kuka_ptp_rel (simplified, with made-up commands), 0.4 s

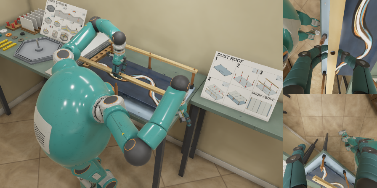R joints 108 134 -66 127 -57 107 45, 216 -442 1136, 0 0 -100, -93 37 0, 126, tips 0 -75 146, 12 74 147, -12 74 147. L joints 108 52 -57 129 -68 99 123, 298 74 1069, 0 1 -100, 94 34 1, 20, tips 0 27 145, 12 -11 146, -12 -11 146. Torso joints 459. Base. Camera -407 -956 2000, 49 58 -65, 78 -62 3

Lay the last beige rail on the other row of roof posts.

R: PTP_REL {A1 -0.01, A2 -0.09, A3 0.05, A4 0.00, A5 0.02, A6 0.01, A7 0.10}
L: PTP_REL {A1 1.39, A2 -2.11, A3 -0.06, A4 4.82, A5 1.20, A6 -2.22, A7 7.48}
L: GRIP(5.7)
